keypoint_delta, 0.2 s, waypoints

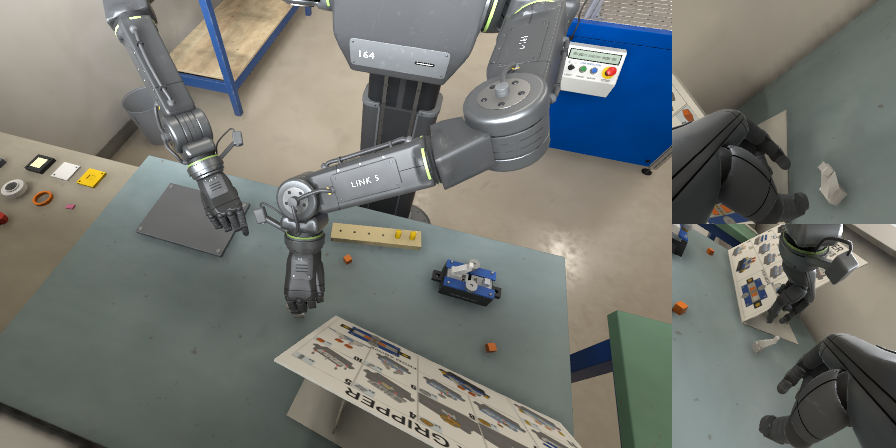R -193 576 371, 14 97 -18, 45 -22 -86, 14, tips 12 21 105, 12 58 105, 5 36 62, -8 33 56, -18 33 50. L -72 595 226, 0 100 -2, 6 2 100, 15, tips 12 -20 104, 12 -58 105, 5 -37 63, -8 -34 56, -18 -33 50. Base. Camera 677, -1 84 54, 100 1 0

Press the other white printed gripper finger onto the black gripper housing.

R500500500498501505502499497t500500500i500500500m500500500r500500500l499500499 L495507498496499508506500499t500500500i500500500m500500500r500500500l500500500 B500500500
